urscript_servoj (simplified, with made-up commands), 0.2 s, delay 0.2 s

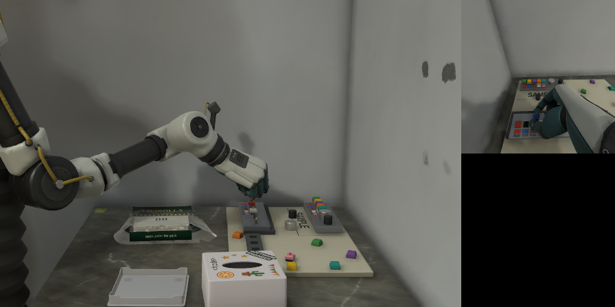R joints 18 6 88 -17 -59 80, 593 -316 70, 53 26 -81, 44 -90 0, 5, tips 15 31 125, 16 58 126, 6 44 71, -10 41 63, -22 39 57. Torso joints 345. Camera -384 -1154 411, 72 67 -19, 68 -73 1
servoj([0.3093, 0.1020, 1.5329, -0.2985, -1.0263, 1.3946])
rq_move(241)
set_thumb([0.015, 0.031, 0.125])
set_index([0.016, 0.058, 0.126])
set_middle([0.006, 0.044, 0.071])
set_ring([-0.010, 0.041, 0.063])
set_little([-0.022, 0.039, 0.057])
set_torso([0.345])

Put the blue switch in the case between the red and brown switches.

servoj([0.3414, 0.1188, 1.4611, -0.1266, -0.9243, 1.1834])
rq_move(255)
set_thumb([0.015, 0.034, 0.124])
set_index([0.017, 0.055, 0.124])
set_middle([0.007, 0.044, 0.071])
set_little([-0.021, 0.039, 0.057])
